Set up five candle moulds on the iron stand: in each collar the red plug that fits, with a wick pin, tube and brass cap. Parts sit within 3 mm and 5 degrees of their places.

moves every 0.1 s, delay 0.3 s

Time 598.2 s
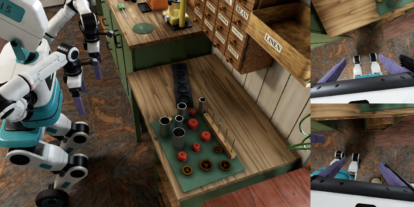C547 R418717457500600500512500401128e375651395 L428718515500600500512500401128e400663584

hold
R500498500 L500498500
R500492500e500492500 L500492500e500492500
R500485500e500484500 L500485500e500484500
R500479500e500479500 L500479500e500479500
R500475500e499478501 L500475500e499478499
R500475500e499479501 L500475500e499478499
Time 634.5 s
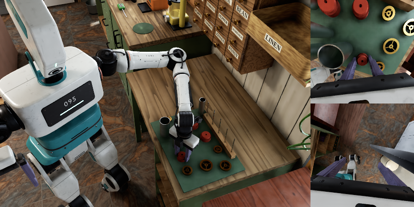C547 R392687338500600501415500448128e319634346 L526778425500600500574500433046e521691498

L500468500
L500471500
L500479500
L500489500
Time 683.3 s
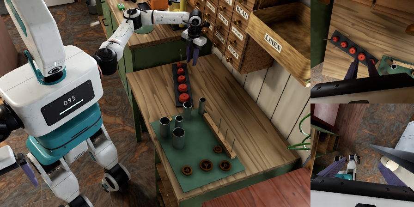C547 R392687338500600500415500447128e319634346 L547735542500600501569501428030e473671552

L516505450500504500500
L516506450500503500500
L516506451499503500500
L516506451499503499500
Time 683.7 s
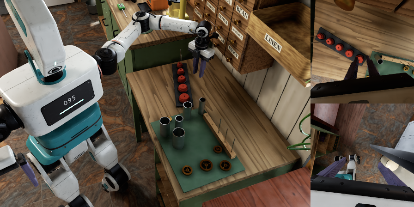C547 R392687338500600500415500447128e319633346 L554737521500600501566501425030e484672547

L516506451500503499500
L516505451500503500500
L516505451499503500500
L516506451499503500500
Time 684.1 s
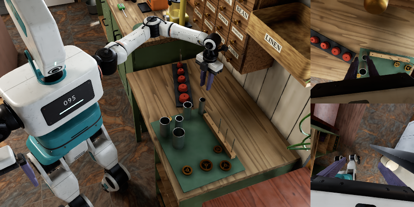C547 R392687338500600500415500447128e319633346 L560740499500600501562501421030e497675538

L515506452500503499500
L515506454500503499500
L513505461e518504469
L510503468500502499500e513499475
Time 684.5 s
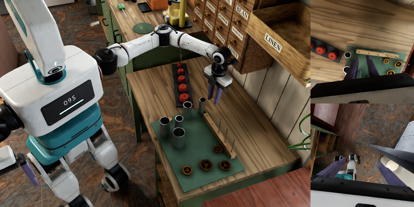C547 R392687338500600500415500447128e319633346 L567742477499600500558501419030e509679524

L508502477500502499500e509499481
L505501485e505503487
L502501493e502501495
Le500499500
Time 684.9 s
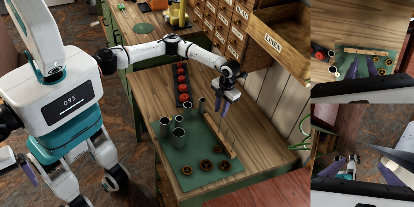C547 R392687338500600500415500448128e319633346 L572744460500600501555501417030e517681510

hold
hold
L501508500
L501519500
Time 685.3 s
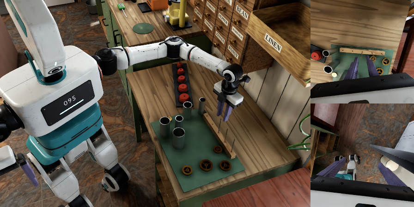C547 R392687338500600500415500448128e319634346 L573745455500600501555501416030e519681506

L500530501
L500536501
L500536501
L501532500
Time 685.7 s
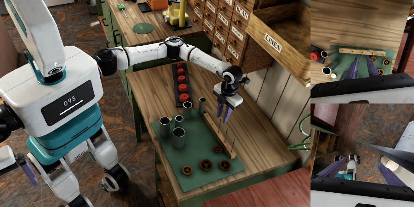C547 R392687338500600501415500448128e319634346 L573748455500600501555500416030e519682506

L501523500
L500515500
L500507500
hold
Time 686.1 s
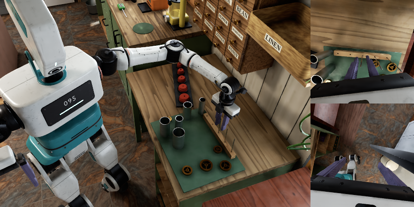C547 R392687338500600500415500447128e319634346 L574763456500600501555501416030e519686506

L500500500
hold
L500500500500500500470
hold
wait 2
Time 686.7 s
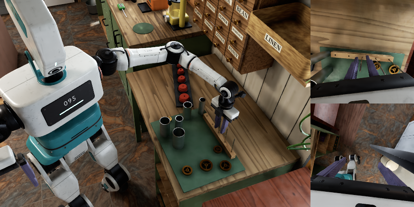C547 R392687338500600501415500448128e319634346 L574768456500600501555500416030e519688505

hold
hold
L500499500
L500492500
L500482500
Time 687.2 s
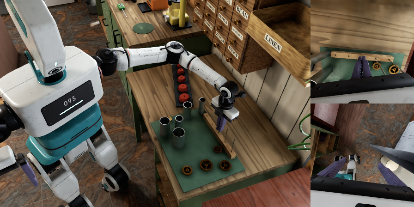C547 R392687338500600501415500448128e319634346 L574768456500600501555500416003e519688505

L500473500
L500468500
L500472500
L500479500
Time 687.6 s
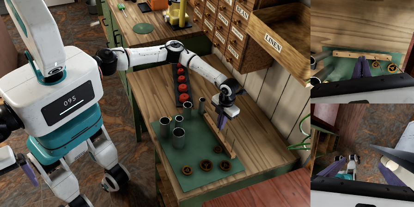C547 R392687338500600501415500448128e319634346 L574762456500600501555500416003e519687506

L500489500
hold
hold
hold
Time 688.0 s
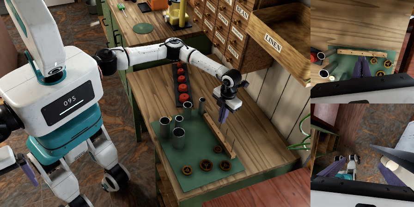C547 R392687338500600500415500448128e319634346 L574751456500600500555500416003e519684507

hold
L499491502
L498481505
L495473514
L490471525
L485476537
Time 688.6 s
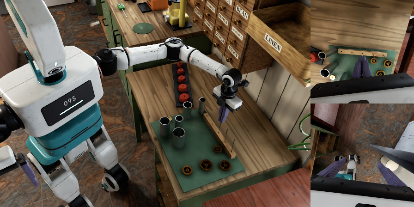C547 R392687338500600500415500448128e319634346 L574750456500600501555501416003e519683507

L482484546
L481492549
L480497550
L480501550
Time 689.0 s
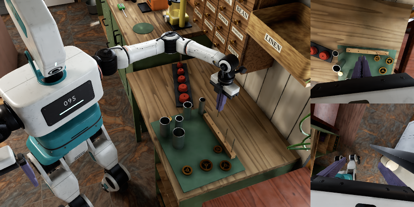C547 R392687338500600501415500448128e319634346 L570739466501600501555500416003e514680517

L481504550
L481507550
L481508550
L481508550e465494523
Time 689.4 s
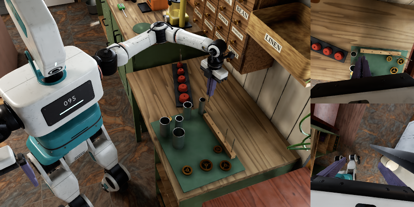C547 R392687338500600501415500448128e319634346 L562737488501600500555500416003e502677533

L481509550e468497519
L481510550e467498517
L481510550
L481510549
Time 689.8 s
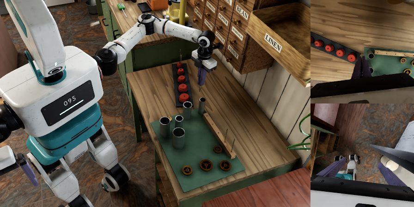C547 R392687338500600501415500447128e319634346 L554740510500600500555500416003e487673545

L481510549
L481510549e474501508
L482511547
L485511540
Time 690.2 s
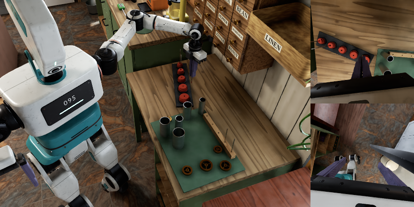C547 R392687338500600501415500447128e319633346 L546744532500600500555500416003e473672552

L487509532
L491508522
L495507514
L498504507
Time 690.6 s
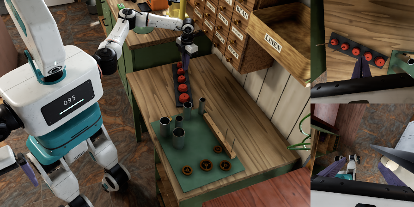C547 R392687338500600501415500447128e319633346 L538749552500600500555500416003e464672555

hold
hold
hold
hold
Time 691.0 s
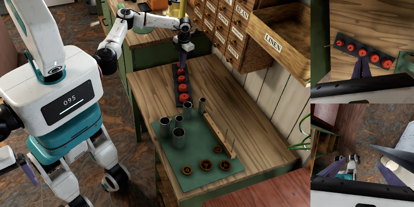C547 R392687338500600501415500447128e319633346 L536752559500600500555500416003e462672555

hold
L501500499
hold
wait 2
L501508500
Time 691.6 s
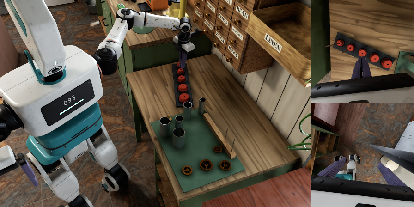C547 R392687338500600500415500447128e319633346 L536752559500600501555500416003e462672555

L502516501
L502516501
L501513500e502507500
L500512500
L500513500
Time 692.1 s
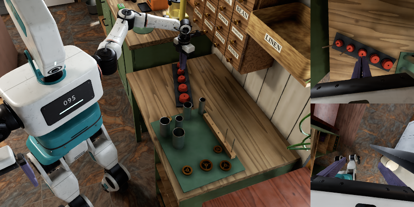C547 R392687338500600501415500448128e319633346 L537755559500600501555500416003e463673555

L500513500
L500511500
L500506500
hold
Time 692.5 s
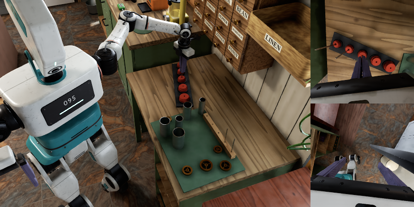C547 R392687338500600501415500448128e319634346 L537761559500600500555500416003e464675555

hold
L500501500500500500527
hold
hold
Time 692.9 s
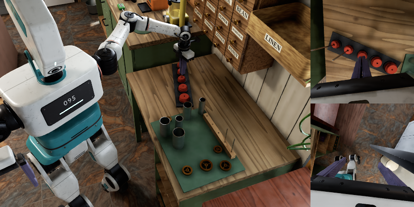C547 R392687338500600501415500447128e319633346 L537764559500600501555500416003e465676555

hold
L500501500
hold
hold
hold
